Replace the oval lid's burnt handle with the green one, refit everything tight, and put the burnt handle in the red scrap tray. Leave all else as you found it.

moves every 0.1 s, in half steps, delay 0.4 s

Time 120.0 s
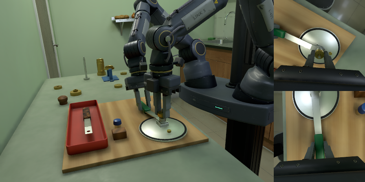C518 R503578435511594468405500467025e512478516 L516568398500600500561500420026e581471418

R503502500500500500500 L503500500500614500500
L503500500500614500500
L503500500500612500500
L503500500500612500500
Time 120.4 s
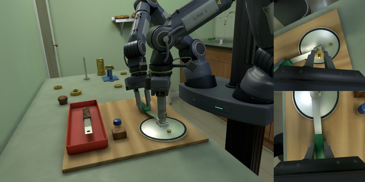C518 R503578435511594468405500467025e512478516 L516568398500600500479500402026e583472411

L501500502500612500500e503512480
L501500502500614500500
L501500502500614500500
L503500500500616500500
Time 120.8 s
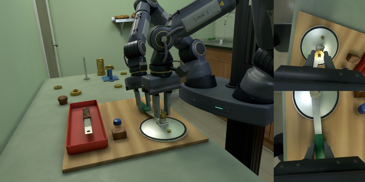C518 R503578435511594468405500467025e512478516 L516568398500600500407500462026e586474404

L503500500500612500500
L503498500500612500500
L501500502500604500511
L501500502500564500500
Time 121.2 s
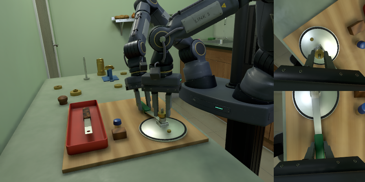C518 R503578435511594468405500467025e512478516 L516568398500600500411500546026e587477399

L500498500500524500500
hold
hold
hold
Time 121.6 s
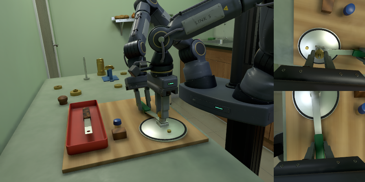C518 R503578435511594468405500467025e512478516 L516568398500600500474500596026e588480394

L503500500500452500500
L503500500500404500500
L501498502500386500500
L501498502500386500500
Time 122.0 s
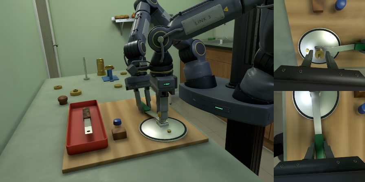C518 R503578435511594468405500467025e512478516 L515568397500600500484500599037e588481393

L501498502500388500500
L503498500500388500500
L501498502498388501500
L501498502500386500500
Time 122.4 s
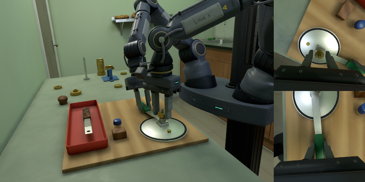C518 R503578435511594468405500467025e512478516 L515568398500600500426500567037e588479396

L503498500500388500500
L502500499500386500500
L501500502500386500500
L501498502500386500500
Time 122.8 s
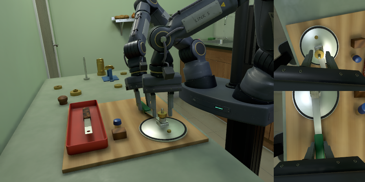C518 R503578435511594468405500467025e512478516 L516568398500600500401500488037e586475402

L503498500500388500500
L503500500500388500500
L501500502500388500500e483496537
L501498502502388499500
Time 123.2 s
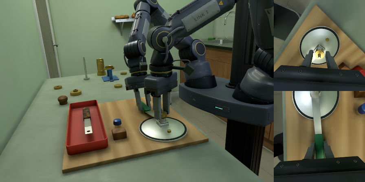C518 R503578435511594468405500467025e512478516 L515568398500600500446500416037e584473408

L500498500500388500500
L502498499500386500500
L503498500500386500500
L503500500500384500500
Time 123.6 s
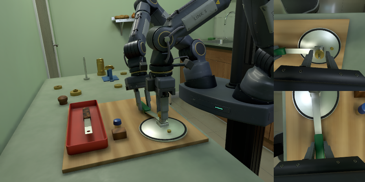C518 R503578435511594468405500467025e512478516 L516568398500600500517500401037e582471415

L501500502500386500500
L503498500500386500500
L503498500500386500500
L503500500500386500500
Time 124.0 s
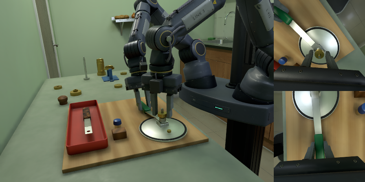C518 R503578435511594468405500467025e512478516 L516568398500600500591500458037e579471422

L500500500500388500500
L501498502500386500500
L503498500500388500500
L503500500500388500500
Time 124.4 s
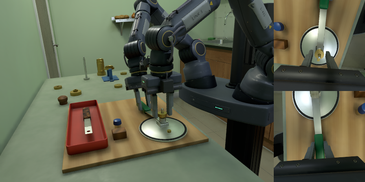C518 R503578435511594468405500467025e512478516 L516568398500600500591500542037e576471430

L502500499500386500500e474520543
L501498502500394500463
L501498502500434500500
hold
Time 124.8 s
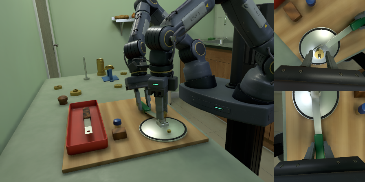C518 R503578435511594468405500467025e512478516 L516568397500600500528500596037e572473438

hold
hold
hold
hold
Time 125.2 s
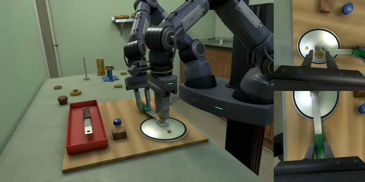C518 R503578435511594468405500467025e512478516 L515568398500600500468499595037e568476445

hold
L503500500500548500500
L503500500500596500500
L503500500500612500500
L502500499500614500500
L502500499500612500500
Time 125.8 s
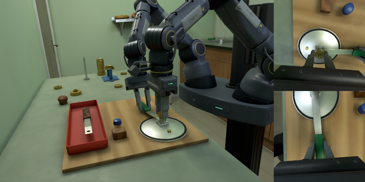C518 R503578435511594468405500467025e512478516 L515568398500600500467500594027e568476445

L502500499498612501500
L502500499500616500500
L502500499500614500500
L503500500501612502500
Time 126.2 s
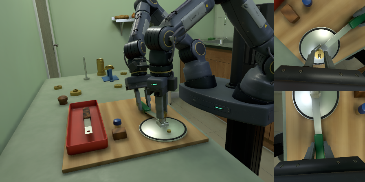C518 R503578435511594468405500467025e512478516 L515568398500600500552500585027e572473438

L503500500501614502500
L502500499500616500500
L502500499500614500500
L502500499500612500500
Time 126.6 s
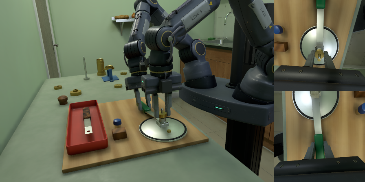C518 R503578435511594468405500468025e512478516 L516568398500600500599500516027e576471429

L500500500500612500500
L500500500500612500500
L501500502500612500500
L501500502500612500500
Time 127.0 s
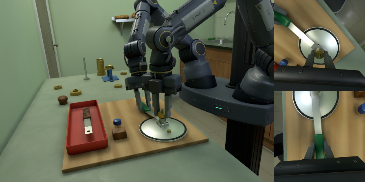C518 R503578435511594468405500468025e512478516 L516568398500600500576500435027e580471421

L501500502500612500500e506508474
L501500502500614500500
L501500502500614500500
L501500502500612500500
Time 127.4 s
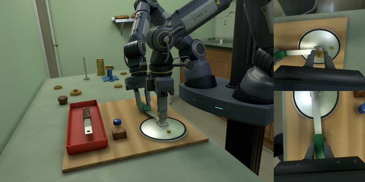C518 R503578435511594468405500468025e512478516 L516568397500600500501500400027e582472414

L501500502500614500500
L501500502500614500500
L501500502500612500500
L501500502502612499500
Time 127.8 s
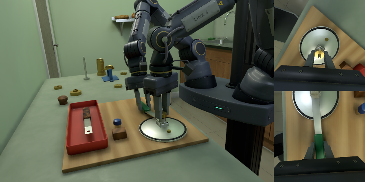C518 R503578435511594468405500468025e512478516 L515568397500600500432500427027e584473408

L503500500502614499500
L503500500500614500500
L503500500500612500500
L503500500500614500500
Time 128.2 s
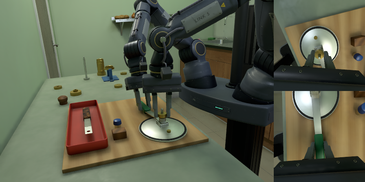C518 R503578435511594468405500468025e512478516 L515568397500600500401500515027e586476401

L503500500500604500510
L503500500500564500500
hold
hold
